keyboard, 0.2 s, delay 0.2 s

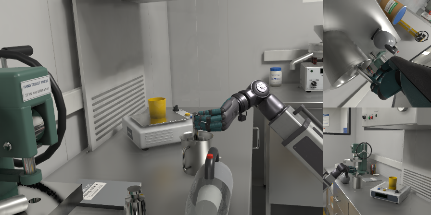R 97 292 1045, -99 8 10, -6 35 -93, 11, tips 16 34 122, 22 61 122, 4 61 123, -13 59 118, -28 58 108. Camera 1315, -1 22 98, 100 6 0

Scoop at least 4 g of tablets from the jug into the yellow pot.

> d2 f5 s2 q4 x11
